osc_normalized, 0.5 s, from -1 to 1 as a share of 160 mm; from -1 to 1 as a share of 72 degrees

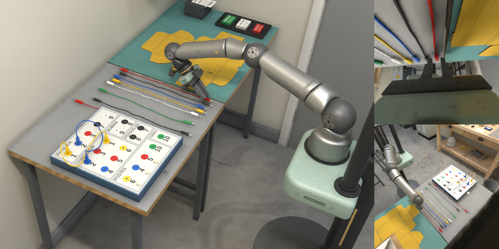R 589 -128 28, -69 1 -72, -1 -100 0, 20. Camera -1 1363 1284, 30 -68 -67, -89 -45 6

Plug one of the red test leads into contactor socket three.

[-0.024, -0.002, -0.063, 0.000, 0.003, -0.001, 0.64]
